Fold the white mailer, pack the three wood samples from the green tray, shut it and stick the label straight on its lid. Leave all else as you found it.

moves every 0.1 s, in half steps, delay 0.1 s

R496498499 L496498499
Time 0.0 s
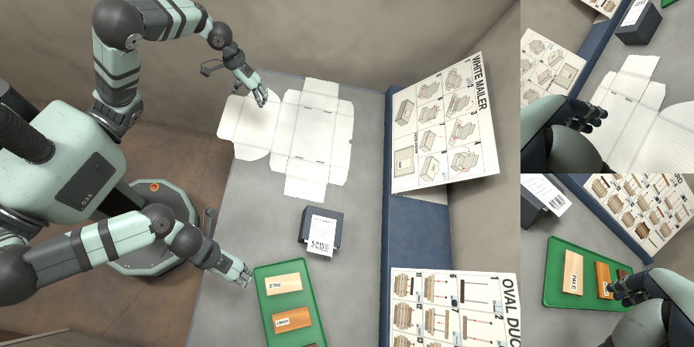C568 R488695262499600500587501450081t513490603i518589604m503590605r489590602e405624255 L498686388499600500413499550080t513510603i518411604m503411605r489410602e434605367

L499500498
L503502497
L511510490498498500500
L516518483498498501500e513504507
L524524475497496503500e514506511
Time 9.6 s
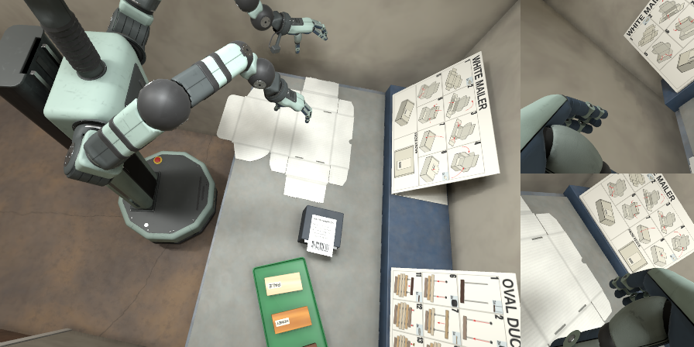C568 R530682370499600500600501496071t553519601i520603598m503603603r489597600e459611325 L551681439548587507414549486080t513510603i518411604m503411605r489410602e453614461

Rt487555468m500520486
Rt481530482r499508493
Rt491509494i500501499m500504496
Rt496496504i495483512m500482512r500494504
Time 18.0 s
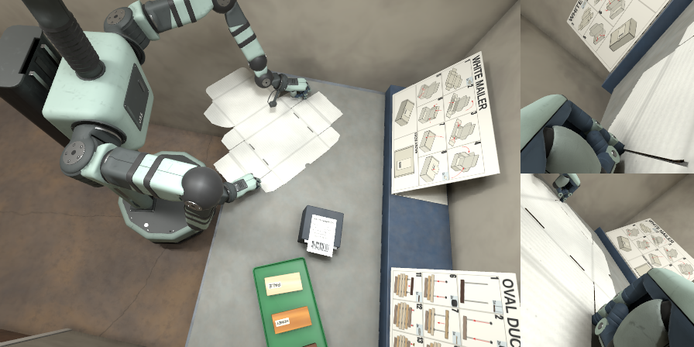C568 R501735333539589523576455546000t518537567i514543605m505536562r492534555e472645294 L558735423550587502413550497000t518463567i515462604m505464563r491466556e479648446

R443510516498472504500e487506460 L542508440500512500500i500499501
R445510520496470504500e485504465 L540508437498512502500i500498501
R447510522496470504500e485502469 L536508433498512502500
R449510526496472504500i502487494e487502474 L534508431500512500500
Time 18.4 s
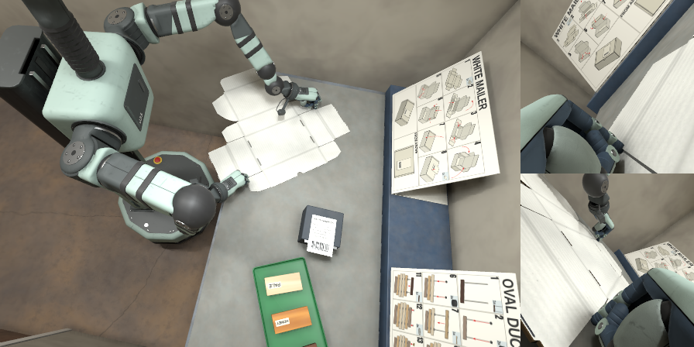C568 R491734337534590529566456560000t518537567i514541605m505536562r492534555e468645286 L567735411550587498413550503000t518463567i515459605m505464563r491466556e481652438

R451510528498472506500i503487494 L532506429500512500500
R453512530498472504500i502487494 L527506427500512500500
R457518532496472504500i501488494 L523506425500514500500
R459526535496476504500i502488494 L521506423500514500500i500501500
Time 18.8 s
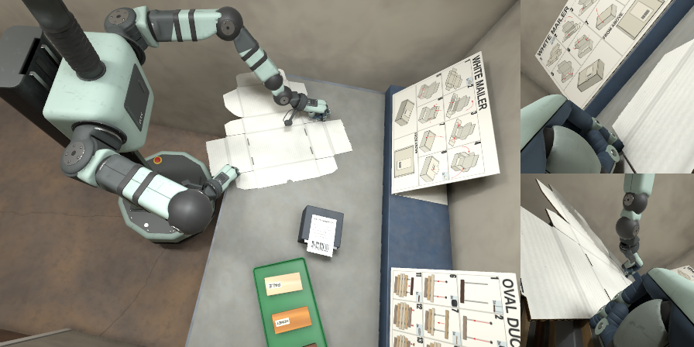C568 R482735343526591533555458572000t518537567i516532601m505536562r492534555e468645286 L573735396550586494414550511000t518463567i514459605m505464563r491466556e483658429

R469520537498480502500i500497499 L519506421498512502500
R471512537500482500500i499504503 L515506419500512502500
R475508539500482500500i499508503 L509506418500514500500
R479506541500482500500i498503501 L505506418500514500500
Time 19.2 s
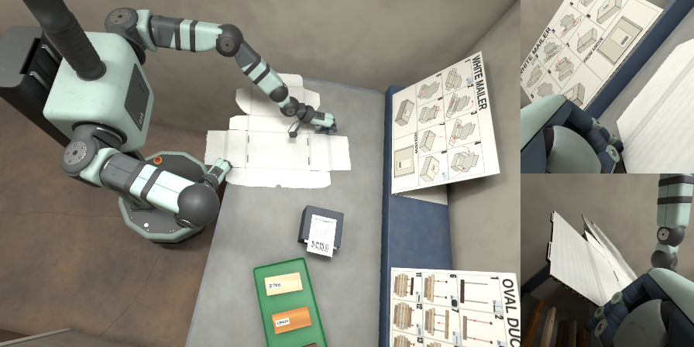C568 R476739351521591536545459579000t518537568i516536603m505536562r492534555e471649291 L577735380549586490416550519000t518463567i514459605m505464563r491466556e483664419

R487502528500488500500i499502501 L502506446
Ri499503501 L497506476
Ri499503501
hold
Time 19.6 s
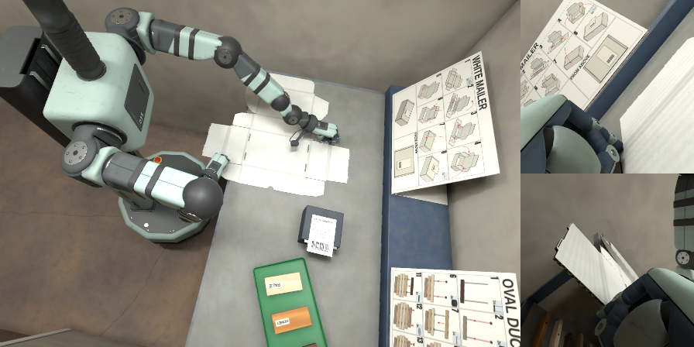C568 R475739354519591537541459581000t518537567i515539604m505536562r492534555e473649293 L578735374549586488416551521000t518463567i514460605m505464563r491466556e482667414

L496506498 B499500500
B490501500
Ri500502501 B475503500
L488506498500502502500 B461505500
R488496502i500501500 Li500505499 B453506500
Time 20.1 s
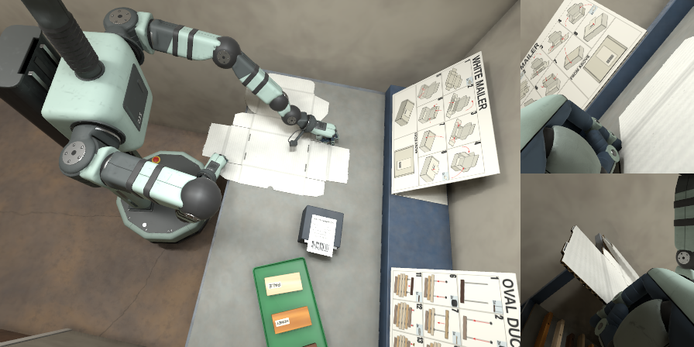C568 R470740355518591537541459581000t518537567i515540605m505536562r492534555e464649294 L573736374549586488416551521000t518463567i513454606m505464563r491466556e473667416

B453506501
Li501506498 B463505501
B480502500
Li501505498
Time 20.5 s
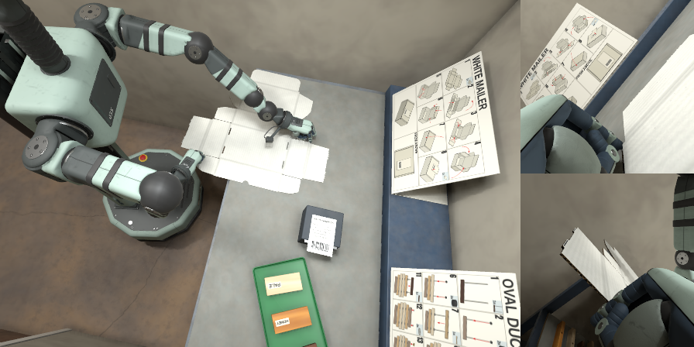C568 R450739359519591537540458581000t518537567i515540604m505536562r492534555e449649297 L553735377549586487417551522000t518463567i514459605m505464563r491466556e458669418

Li500503499
Ri499503501
Ri499503501 L494510500i499499501
Li499498501
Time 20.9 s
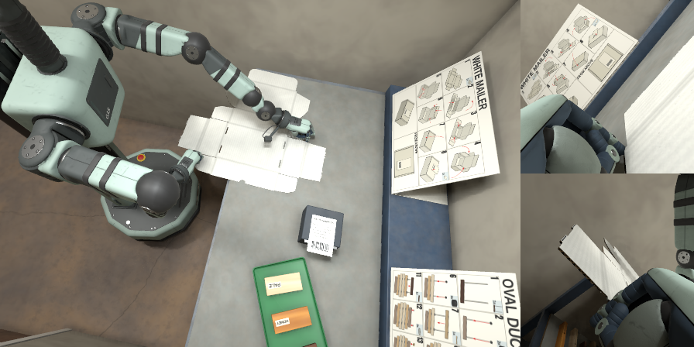C568 R451739358519591537541459581000t518537567i515540604m505536562r492534555e449649297 L555735377549586487417551522000t518463567i515464603m505464563r491466556e458667418

Ri499503501 Li499499500
hold
hold
R498468500i500501500 L498482500500500500500i499497501
R504442500 L492466504
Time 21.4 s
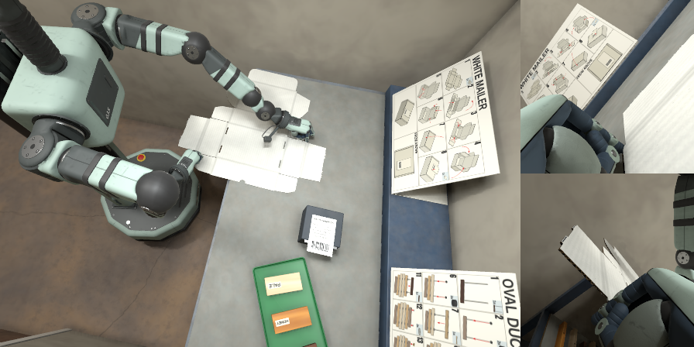C568 R451737358519591537541459581000t518537567i514542605m505536562r492534555e448647297 L554734377549587488416550522000t518463567i515462604m505464563r491466556e458667418

R530444501 L467460519i499498500
R554468500i500497500 L435470538
R574480501498500500500i500499500 L416478551i500499500
R590482501496504504500i500498500 L400484560500504500500
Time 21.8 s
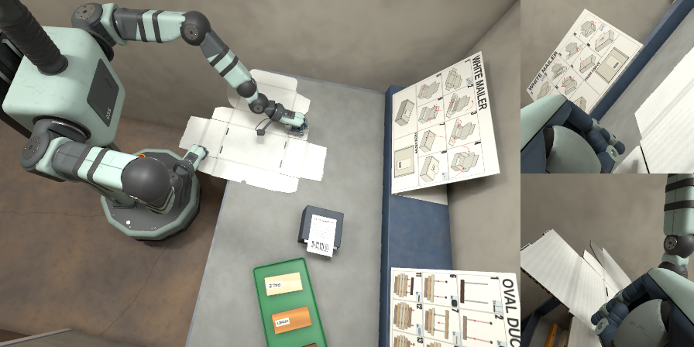C568 R461729358519591537541459582000t518537567i514541605m505536562r492534555e446635301 L544728383549586488417551522000t518463567i515462604m505464563r491466556e458651427

R602484500490510508500 L390490564500510498500i500499500
R606488502480518513500 L384502568498518496500e484452561
R604492504473524517500 L384516570496524496500i500499500e488482560
R596494509471528521500 L386526572496530496500e491518584
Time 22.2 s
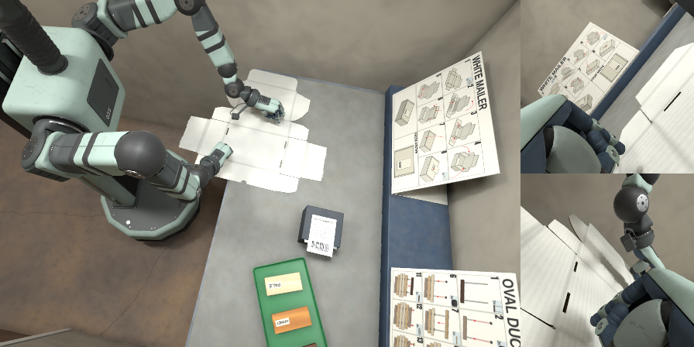C568 R483727357513596523552473581000t518537567i514540605m505536562r492534555e445626314 L521729397549585481420552530000t518463567i515462604m505464563r491466556e455640440

R588498507469532523500 L390530570496534496500i500499500e491548594
R584500507467532523500 L390532570496536494500e487562594
R576500505471530519500 L390530570496536492500e481564587
R546498502482520513500 L388532570496536490500i500499500e460566609
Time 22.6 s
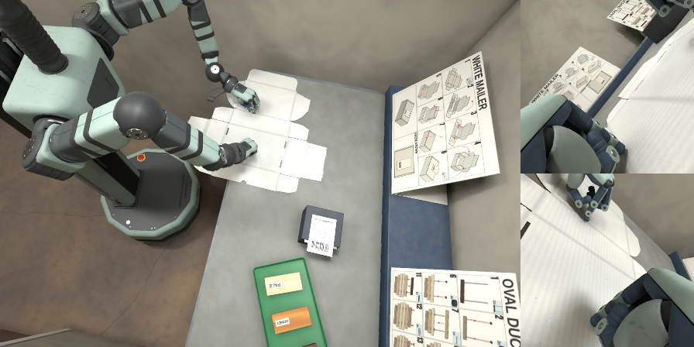C568 R501727358500600500571500571000t518537567i514540605m505536562r492534555e444623330 L499734410546583467432556546000t518463567i515461604m505464563r491466556e452649458

R516498499 L384536570498536492500i499500500e434566626
L380544572498538494500i500502499e418560623
L396532564496534494500i500499501e425546593
L433520538498522496500e452524550
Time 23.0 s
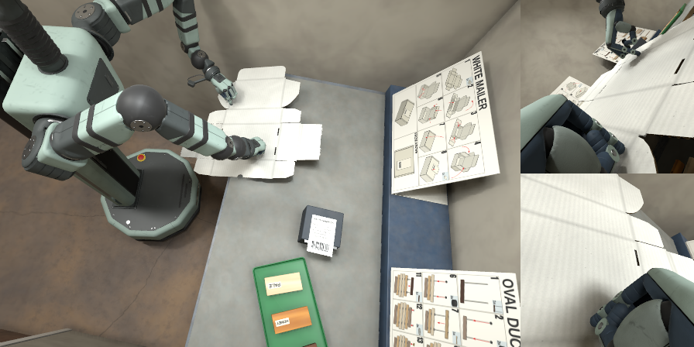C568 R503727358497600497573504568000t518537567i514540605m505536562r492534555e444624332 L476741424540579454448561560000t518463567i515461604m505464563r491466556e438660482

L474506515
R496496510 L496498504500502500500 B500500500
hold
L498498504500500500500i500501500 B500500499
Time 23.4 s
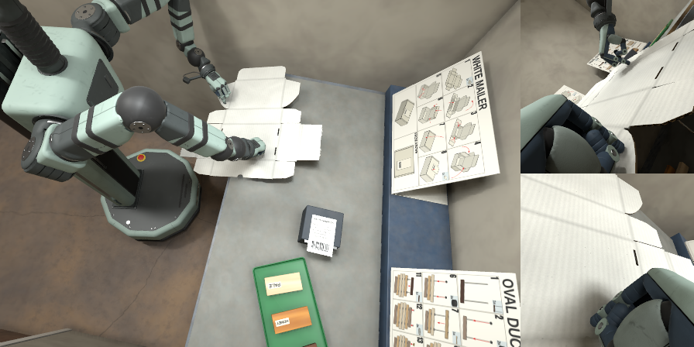C568 R503727358497600498573503568000t518537567i514540605m505536562r492534555e444624332 L475741424539579453449561560000t518463567i515460604m505464563r491466556e437661483

Li500499500
hold
R498498502
R498488502e502492500 L498490502e500492500
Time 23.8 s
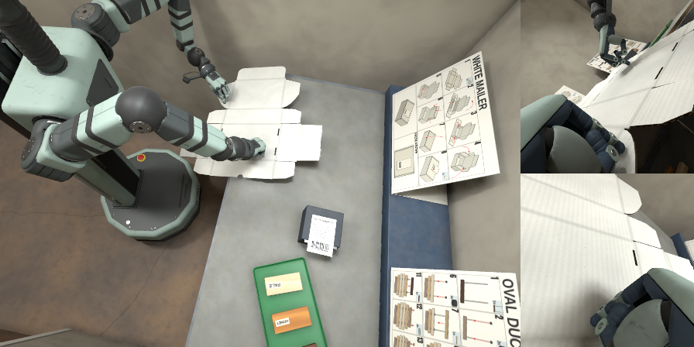C568 R503727357497600498573503568000t518537567i514540605m505536562r492534555e444624332 L475741424539579453449561561000t518463567i515461604m505464563r491466556e437661483

R498472502e502476500 L498472502i499500500e500476500
R498500502 L498500502
Li500499500
Li500498501
Li500499500
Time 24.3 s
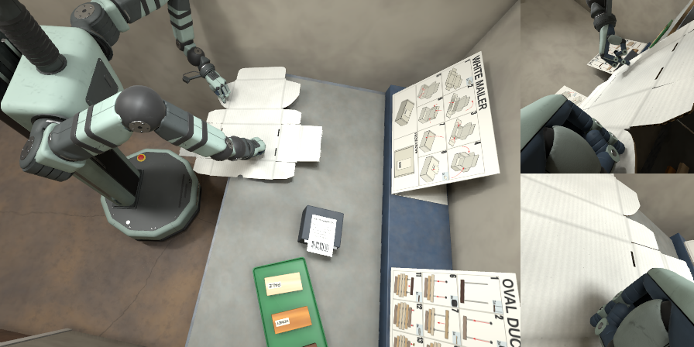C568 R503727357497600498573503568000t518537567i514540605m505536562r492534555e444623332 L474740424539579453449561561000t518463567i515461604m505464563r491466556e437660483

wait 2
Rt503503502i499507502m500500502
Rt513513507i499530504m499503517r500499509
Rt523526506i501556495m498532541r498512534
Rt525534500i507564480m498577530r495551544
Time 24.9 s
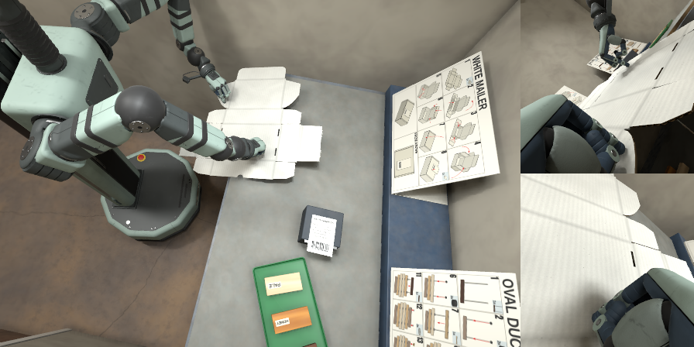C568 R503727357498600498573503568000t526545573i513559608m504537575r492533562e444623332 L474740424539579453449561561000t518463567i515462604m505464563r491466556e437660483

Rt517535490i505550475m499583505r494580521
Rt507526485i507526481r496574491
Rm501522485r498541479
Rt499505495i503504495m501508493
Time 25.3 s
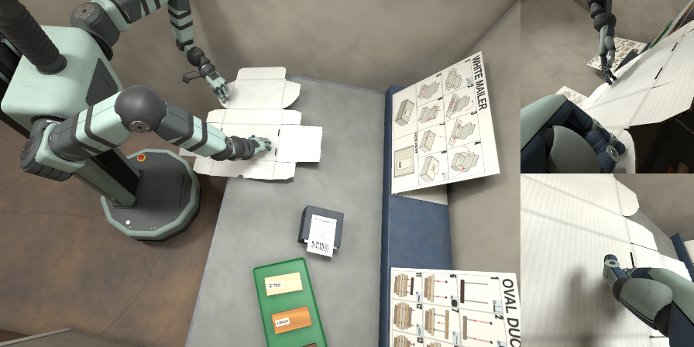C568 R503727357498600498573503568023t550583564i520615587m503622592r485614590e444623332 L474740424539579453449561561000t518463567i515462604m505464563r491466556e437660483

Rt497503499m500505496
Rt497501501i501505494m500503497 Lt503497501i499491503m500500502
Rt498501501 Lt512487506i497468504m499497517r500501508
Lt522475507i500442496m498468541r499490531
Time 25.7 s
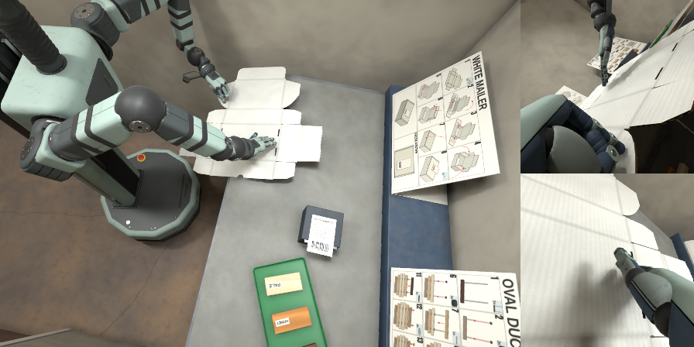C568 R503727357498600498573503568023t547587562i522617585m504628586r485622582e444623332 L474740424539579453449561561000t520461568i514457605m505464564r491466556e437660483

Lt525467501i506431478m498423531r496452543
Lt518465491i507449475m499417505r494418520
Lt506472486i508473479r495429497
Lt498483488i505491491m501480487r498462485
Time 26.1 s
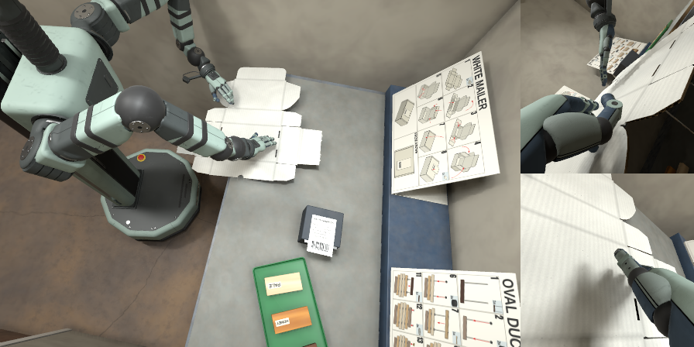C568 R503727357497600498573503568024t547587563i522618584m504629586r485622582e444623332 L474740424539579453449561561025t549424571i519386588m503386598r487404599e437660483

Lt498493494m501492493r500489492
Lt498498499i501497497m500495495r500493494
R498492502 L498494502m500496496r500495494
R498478502e500482500 L498480502t499500501i500497496e500480500
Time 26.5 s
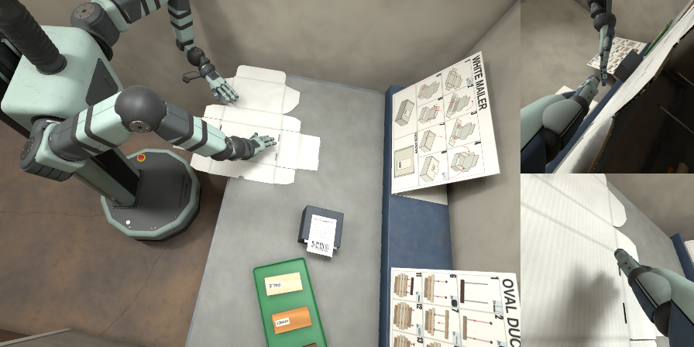C568 R503727357497600498573503568024t547587563i522618584m504629586r485622582e444623332 L474740424539579453449561561023t547413562i523380583m504373587r485380585e437660483

R498460502e502466500 L500462504e500462500
R500448504e502454498 L500448504i500500499e502450498
R498444504e500452498 L498446504i500501501r500500501e500446500
R498502502e502506500 L498502502t501500499
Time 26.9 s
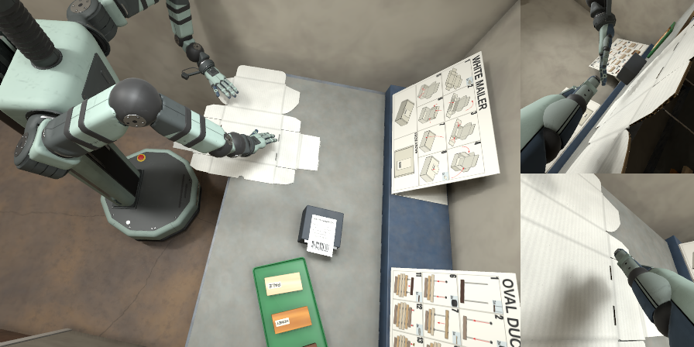C568 R503720358498600498573503568024t547587563i522618584m504629586r485622582e443617331 L474734424540579453449561561025t546413563i523379581m504371586r486379582e437654483

Lr499500500
Lt500500499
Lr500499499
hold
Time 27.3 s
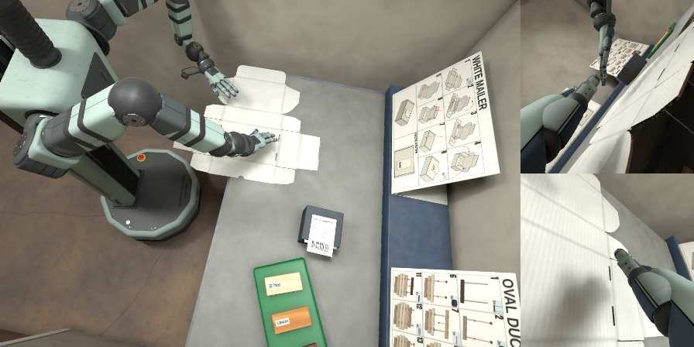C568 R503720357497600498573503568024t547587563i522618584m504629586r485622582e443617332 L474734423539579453449561561024t546413562i523380581m504371586r485378581e437654483

hold
L498500502e514500487
Re502502500 Le521500479
Le523502475
hold
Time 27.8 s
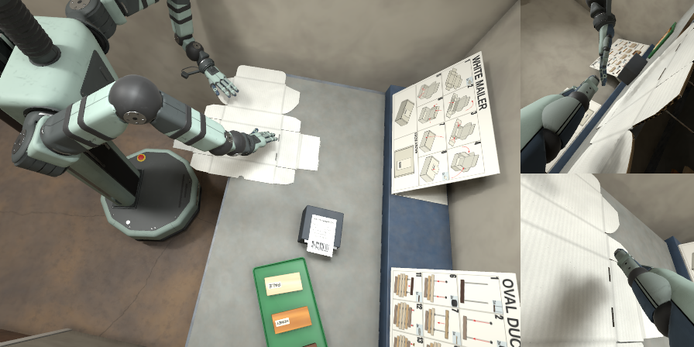C568 R503720358497600497573504568024t547587563i522618584m504629586r485622582e443618332 L474734424539579453449561560024t546413562i523380581m504371586r485378581e440654480

hold
hold
hold
hold
